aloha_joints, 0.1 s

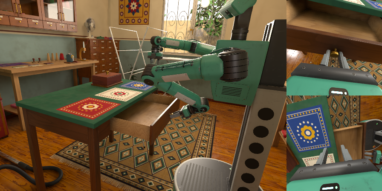R joints 101 49 -92 99 -82 95 -39, 591 -266 962, 0 -1 -100, -100 2 0, 45. L joints 78 -11 -138 126 -157 116 -28, 346 -2 696, 85 -1 -52, -1 -100 0, 30. Torso joints 516. Base. Camera 117 1035 1148, 38 -88 -29, -91 -41 4
[1.363, -0.189, -2.410, 2.196, -2.741, 2.020, -0.497, 0.27, 1.768, 0.860, -1.606, 1.728, -1.428, 1.666, -0.675, 0.41, 0.516, 0.000, 0.000, 0.000]

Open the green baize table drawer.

[1.366, -0.221, -2.418, 2.210, -2.711, 2.027, -0.463, 0.00, 1.768, 0.862, -1.605, 1.730, -1.428, 1.666, -0.675, 0.41, 0.516, 0.000, 0.000, 0.000]
